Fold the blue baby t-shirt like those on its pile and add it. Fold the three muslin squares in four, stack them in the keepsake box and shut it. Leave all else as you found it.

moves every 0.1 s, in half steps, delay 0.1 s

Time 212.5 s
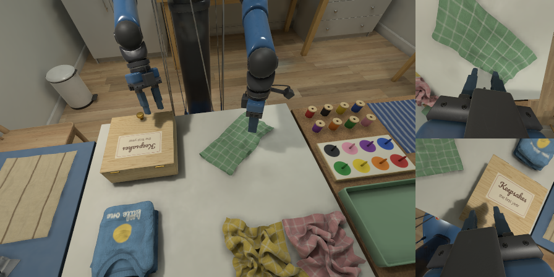C554 R450617368517586452428477435040e421550472 L536632358503599489533510594033e538560443

R462508519499534486500 L497510482508524504500
R465508520499532486500 L496510485508524504500
R468508517499532486505 L496510485508522504503
R471508515499534486500 L497508487508522504500
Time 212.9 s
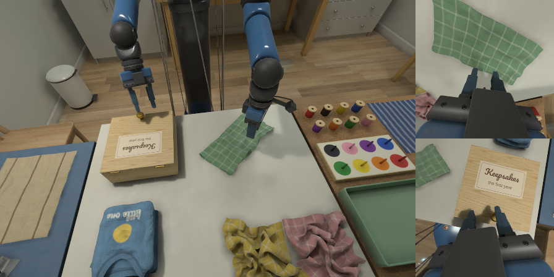C554 R442619372514584448412486455045e427547479 L535635354498600496549505587033e538560435

R473508513499534486500 L497506487509524506500
R476506511499534486500 L497506490509524506500
R482504509500532487500 L498506491508522504500
R489502506500520493500
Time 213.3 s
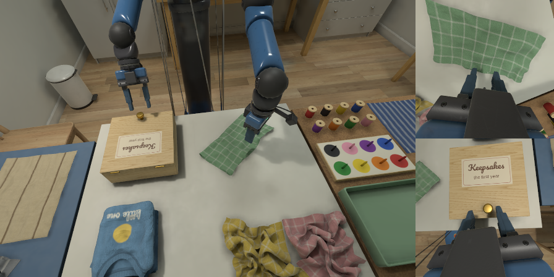C554 R436621375509582444402497480050e432545483 L535637352494600503564501577036e538559427

R497500502500506497503
L500498500500500500500
hold
L500500500
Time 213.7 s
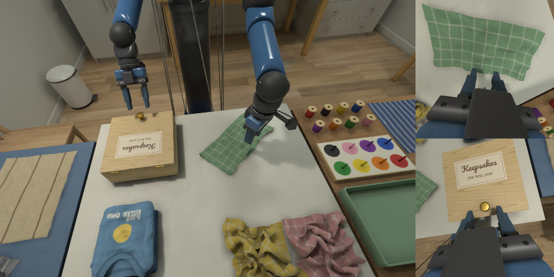C554 R435621375507582444401501489052e433544483 L535637351493600506568500573036e538558425

hold
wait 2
R501506494500500500497
R501512489500500500495
R502514486
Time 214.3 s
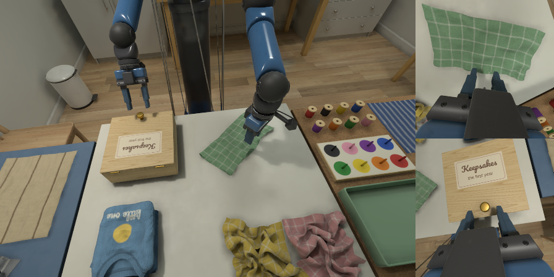C554 R435622375507582444401501488053e433545483 L535637351493600506568500573036e538558425

R503516485
R502516483
R502514486500500500496
R501512489
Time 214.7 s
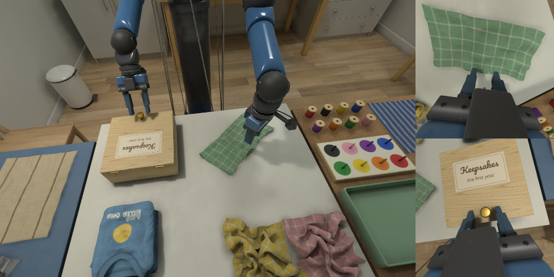C554 R435625372507582444401501488048e431547479 L535637351493600506568500573036e538558425

R501508494
R500504497
hold
hold
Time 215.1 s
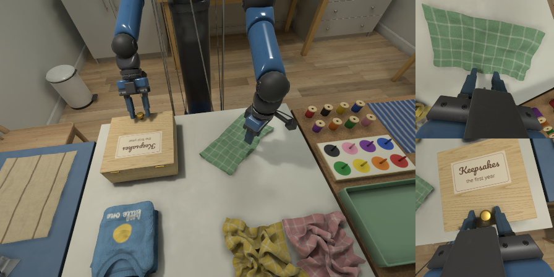C554 R436627370507582444401501488044e431548477 L535637351493600506568500573036e538558425

R500498500500500500475
hold
hold
hold
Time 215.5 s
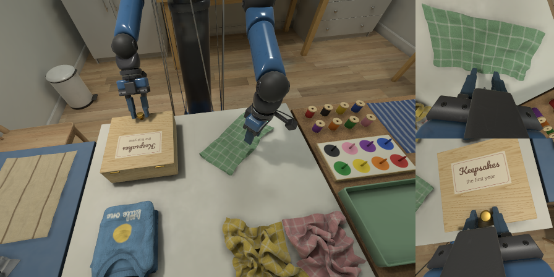C554 R436627370507582444401501488036e431548477 L535637351493600506568500573036e538558425

hold
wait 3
R500494500503500500500
R500488500506500501500
R499486498507500502500
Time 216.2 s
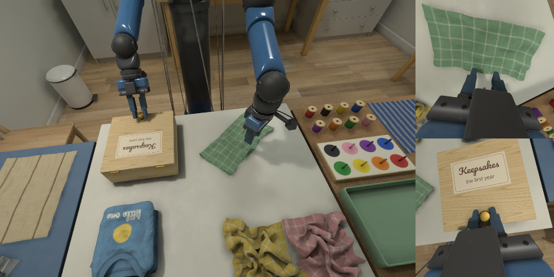C554 R436627370507583444401501488025e431549477 L535637351493600506568500573036e538558425

R499486498507500502500
R500486497507500502500
R500488497506500501500
R499492498503500500500
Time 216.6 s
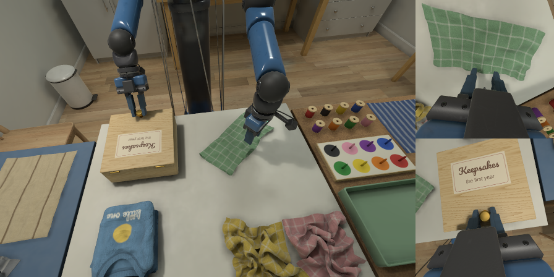C554 R436624369506586450401500488025e430549475 L535637351493600506568500573036e538558425

hold
R500498500500500500500
hold
R500496500
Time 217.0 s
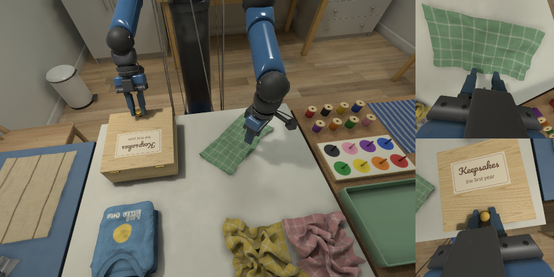C554 R436623369506587451401500488025e430550475 L535637351493600506568500573036e538558425

R500486497503500500500
R501474492508500501500
R503462488511500501500
R502454483511500501500
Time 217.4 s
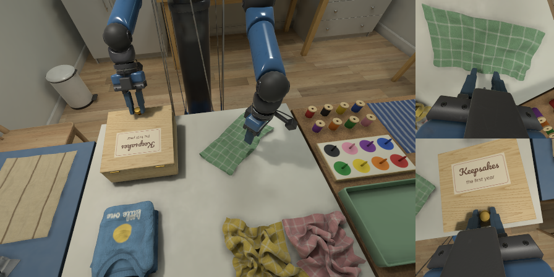C554 R436619368505589455401500488025e430550474 L535637351493600506568500573036e538558425

R503452478510500500500
R502450473508500501500
R504450469508500501500
R504452466508500501500
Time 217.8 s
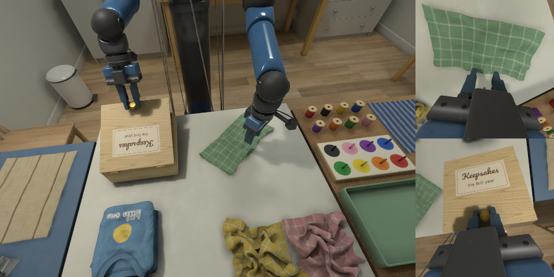C554 R436608364505593463401500488025e430553467 L535637351493600506568500573036e538558425

R504452462506500501500
R504456459506500501500
R504458456508500501500
R506460455508500501500
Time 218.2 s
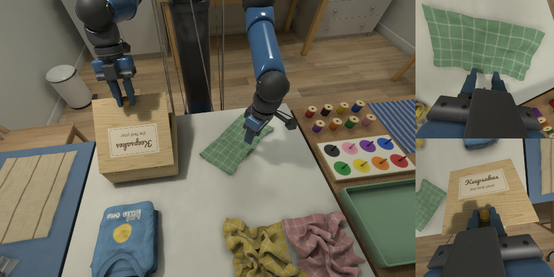C554 R437598357504595469401500489025e430557455 L535637351493600506568500573036e538558425

R506464452508500501500
R505470454507500500500
R504482469503500500500
R502496486
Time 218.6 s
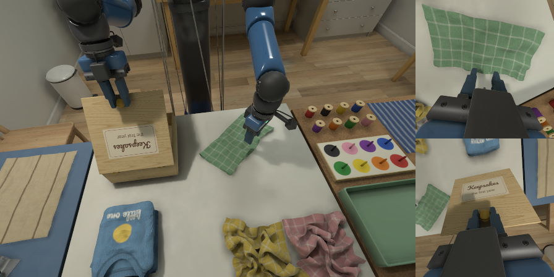C554 R438590348503597474401501488025e431560439 L535637351493600506568500573036e538558425

hold
hold
R503490478503500500500
R504476456508500501500
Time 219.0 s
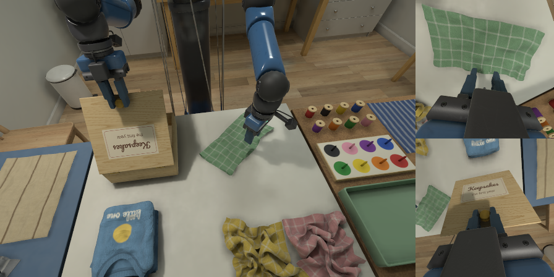C554 R438590347503597475401500489025e431560437 L535637351493600506568500573036e538558425

R507474444510500500500
R507478444508500501500
R507484444508500501500
R507486444508500501500
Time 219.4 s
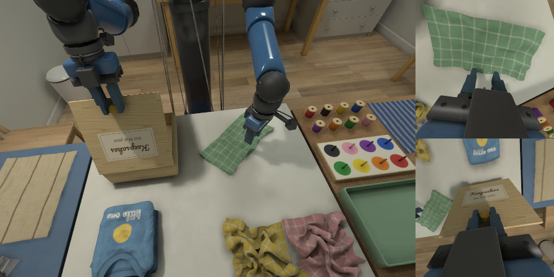C554 R440584335502598481401500489025e432560421 L535637351493600506568500573036e538558425

R507492447508500501500
R507494447508498501500
R507498450510498500500
R507502450510500500500
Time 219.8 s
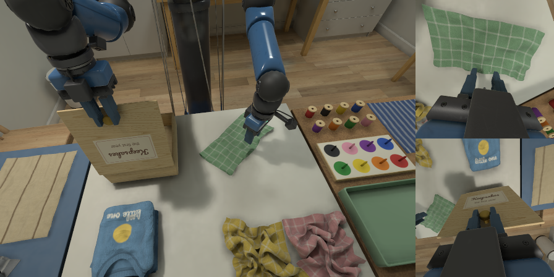C554 R441582324501599488401500488025e434556405 L535637351493600506568500573036e538558425

R506504455508500501500
R506506458508500501500
R506508462507500500500
R504510469506500501500
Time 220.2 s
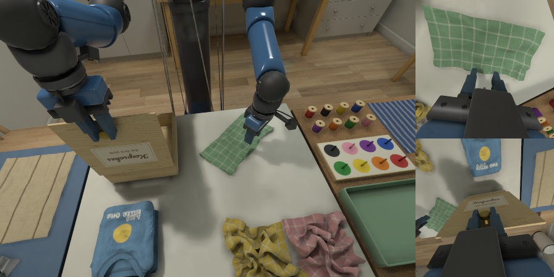C554 R442582314501600495401500488025e435551393 L535637351493600506568500573036e538558425

R502508483
R502506496
hold
hold
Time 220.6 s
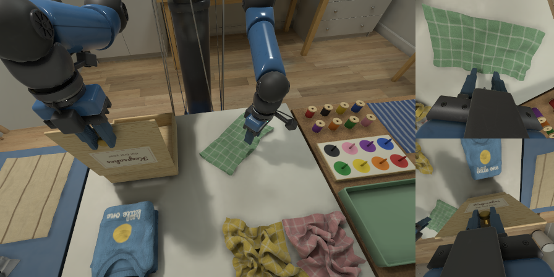C554 R443582310500600497401500488025e435549388 L535637351493600506568500573036e538558425

R501506492504500499500
R503506480510500500500
R503508475511500501500
R505508476508500501500
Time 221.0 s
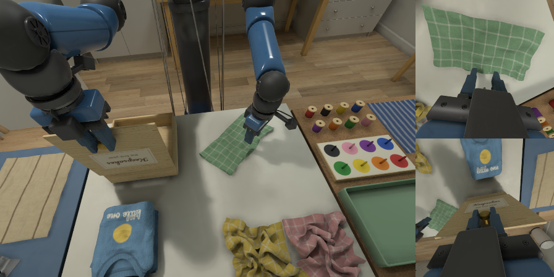C554 R443583308500600502401500488025e436547384 L535637351493600506568500573036e538558425

R503508480507500500500
R502506486507500500500
hold
hold
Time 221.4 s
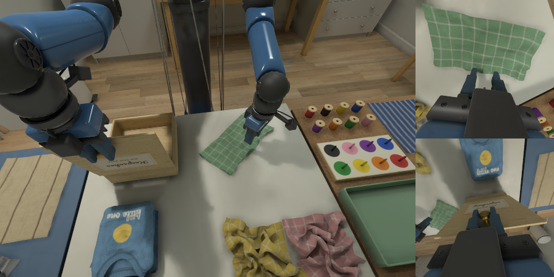C554 R443584304499600508401500488025e436542377 L535637351493600506568500573036e538558425

R501500502
hold
R501502502500500500521
hold
hold
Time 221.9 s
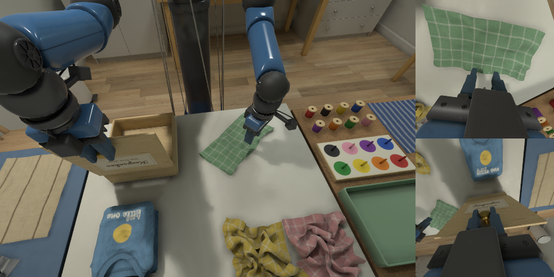C554 R443584304499600508401500488025e436542377 L535637351493600506568500573036e538558425

hold
hold
R500498500
R499498498
R501500494503500500500
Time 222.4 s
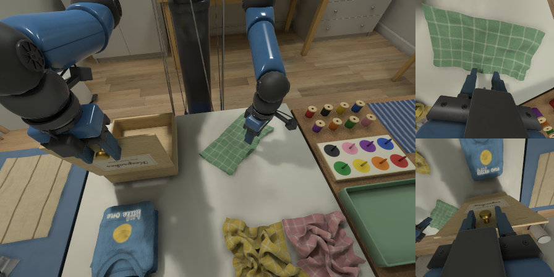C554 R444584304499600508401500488046e437542377 L535637351493600506568500573036e538558425

R501504489506500501500
R502506483508500501500
R501510479508500501500
R503508478506500501500
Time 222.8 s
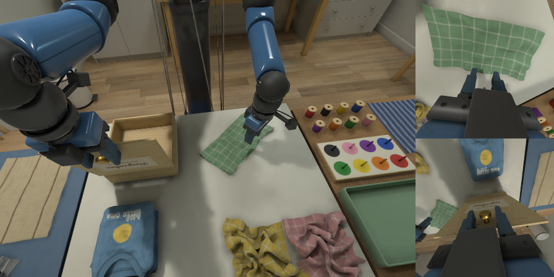C554 R444585301498599513401500488046e437539373 L535637351493600506568500573036e538558425

R502506483506500501500
R501502492
hold
R500498500500500500500
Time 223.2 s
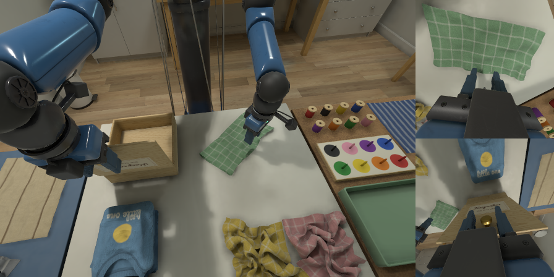C554 R444587298498599516401500488046e438534368 L535637351493600506568500573036e538558425

hold
hold
R501482494492500499500
R503462490482500496500
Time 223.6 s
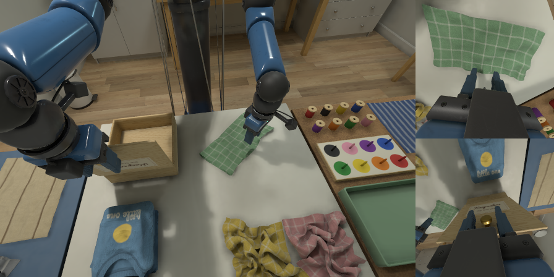C554 R444586298498599516401500488046e438534368 L535637351493600506568500573036e538558425

R505450486478500497500 L500500500501500502500
R505446486479500499500
R506450488479500499500
R508460491480500497500
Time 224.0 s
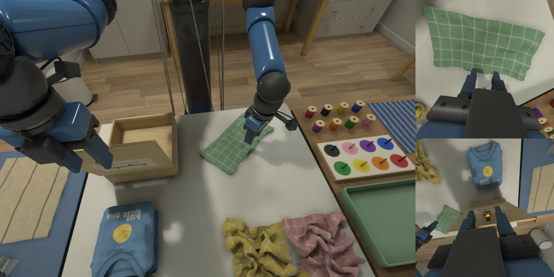C554 R445575294500600499401500488046e437537371 L535637351493600506568500573036e538558424

R514474499483496498500 L500500500501498502500
R521486511486492501500
R535492529488488501500
R548492544490486500500
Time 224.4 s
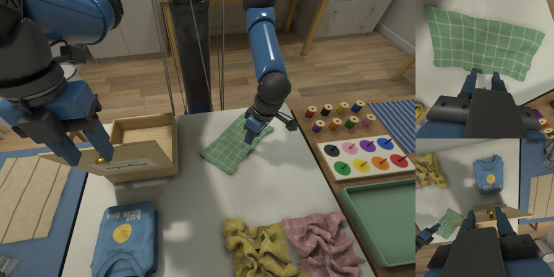C554 R449570295501599487401499484046e438541376 L535637351492599507567500574036e539558424

R560492555488488501500 L501500502
R567494562488488501500 L501500502501498502500
R569496563490488500500 L500500500
R569498563491488502500
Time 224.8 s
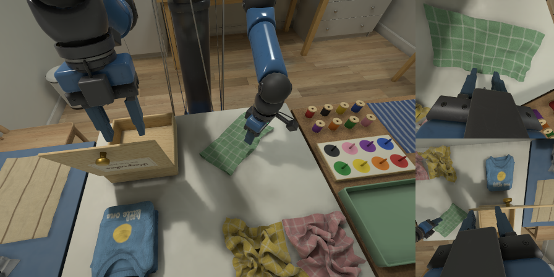C554 R463569308502598478403496475046e442548387 L535638351491599507567501574036e539558424

R562502561494486502500
R557508557498486501497
R554522557504486502500 L500502500501500502500
R553536560505484504495
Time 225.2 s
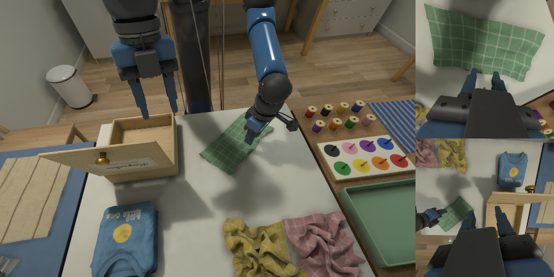C554 R476570321503597475406494465046e446553398 L535638351491599507567500574036e539558424

R552552561505484504500
R553564563508484504500 L500500500501498502500
R550572562508486504500
R549580561507486502496
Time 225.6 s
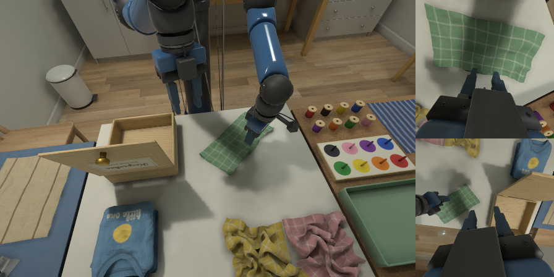C554 R488582335502598480412493454041e446556407 L535638351490599508566500575036e539558423

R548582559507484502500 L497500500
R545582556507484502500 L497502500
R543580550507486502500 L500502500501500502500
R541580547506486501500 L500502500
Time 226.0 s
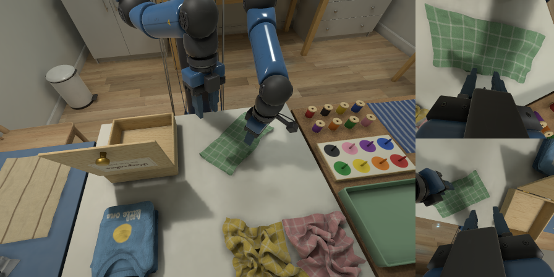C554 R498601347502599485417493444037e445558415 L534638351490599508566501575036e539558423

R538580544503486498500 L500504500
R538586544502486496500 L498508501
R537590542502486496500 L497512502
R535592539502486496500 L495514504
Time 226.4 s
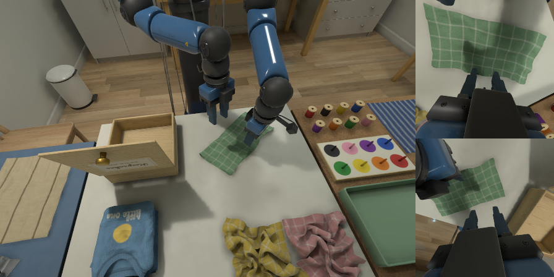C554 R507619357504599488424495435037e445558418 L534640351489599509566500575036e539558422

R534590534504486495500 L497514502
R531584531502488493500 L497514502
R525570526501488494500 L496512501500498500500
R519554521502488496500 L497510502
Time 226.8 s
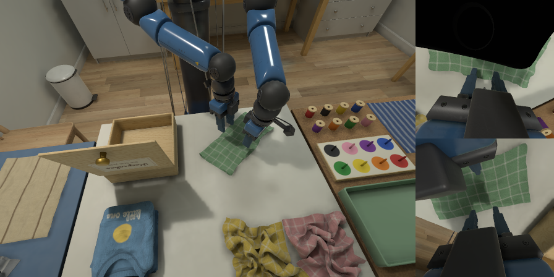C554 R513637364508599490430498429037e448558418 L533643351489599509566501575036e539557421

R511528511502492496500
R502508503
hold
hold
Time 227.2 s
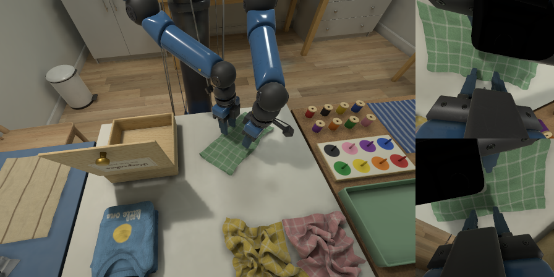C554 R515644367510599492434501425037e450557417 L533644351489599509565500576036e539557421

hold
hold
R500498500
hold
R500498500
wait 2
R499512498 L499512498
R498524497 L498524497
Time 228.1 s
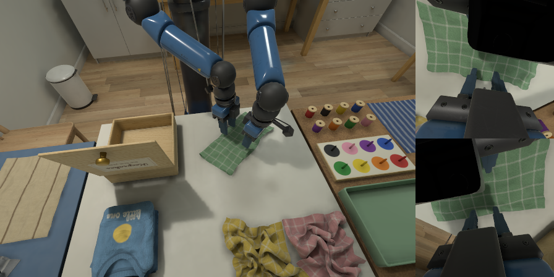C554 R515644367510599492434501425037e450557417 L533644352489599509565500576036e539557421

R499526498 L499526498
R500520500 L499520498
R500514500 L500514500
R500510500500500500497 L500510500
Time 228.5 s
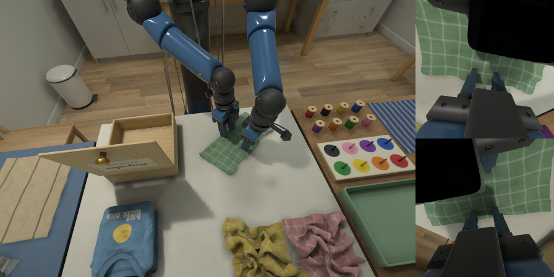C554 R515649366510599492434501425037e452557416 L533649351489599509565500576036e539556418

R500504500500500500496
R498502501500500500509
hold
R500500500500500500490 L500502500500500500490
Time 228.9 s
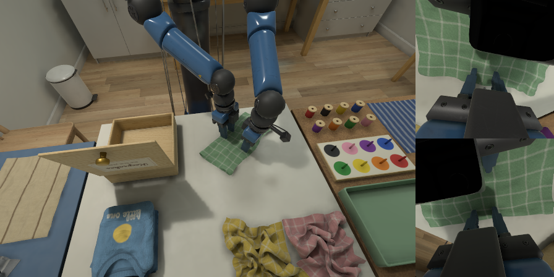C554 R515650366510599492434501425033e453556415 L533650351489599509565500576036e539556417

R500500500500500500490 L500502503500500500490
R500500500500500500490 L500502503500500500490
R500500500500500500490
R500500500500500500494
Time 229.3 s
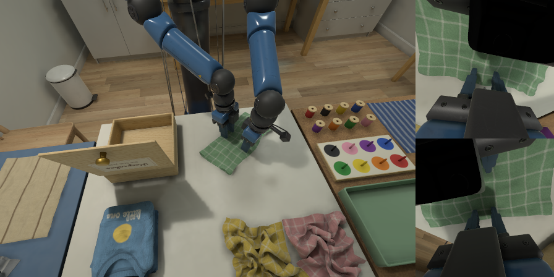C554 R515650366510599491434500425024e453556415 L533650351489599509565500576036e539556418

L500502500500500500492
hold
hold
hold
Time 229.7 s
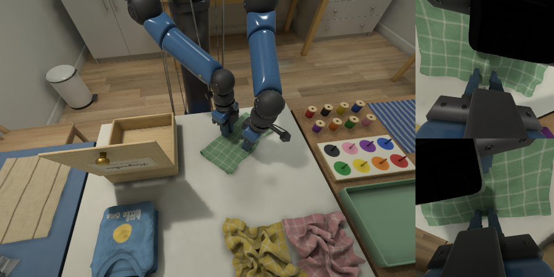C554 R515650366510599491434500425018e453556415 L533650351489599509565500576024e538556417

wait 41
R500500500500500500491 L500502500500500500491
R500500500500500500491 L500502500500500500491
R500502500500500500491 L498502501500500500491
hold
R500500500500500500495 L500502500501500502492
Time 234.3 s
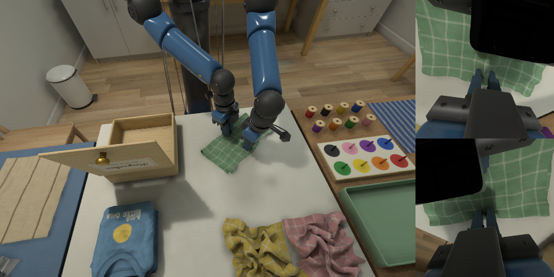C554 R515650366510599491434500425009e453556415 L533650351490599509565500576016e538556418

hold
hold
hold
L500502500500500500495
